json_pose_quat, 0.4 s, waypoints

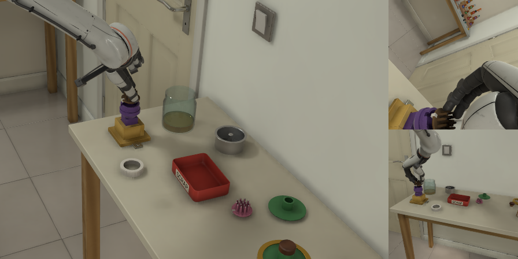R 652 15 953, 48 2 -88, 18 98 12, 29, tips 22 40 177, 33 89 178, 9 90 178, -15 61 79, -31 59 72. Camera -93 -1206 1751, 53 66 -54, 81 -58 9
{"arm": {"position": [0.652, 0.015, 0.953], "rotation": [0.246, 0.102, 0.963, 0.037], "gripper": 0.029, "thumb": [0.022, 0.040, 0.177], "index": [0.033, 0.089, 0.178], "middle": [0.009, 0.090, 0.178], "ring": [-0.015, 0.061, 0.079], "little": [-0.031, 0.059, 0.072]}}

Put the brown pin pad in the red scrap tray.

{"arm": {"position": [0.655, -0.001, 0.986], "rotation": [0.245, 0.130, 0.960, 0.029], "gripper": 0.014, "thumb": [0.024, 0.055, 0.173], "index": [0.033, 0.080, 0.175], "middle": [0.009, 0.083, 0.175], "ring": [-0.015, 0.062, 0.079], "little": [-0.030, 0.059, 0.072]}}
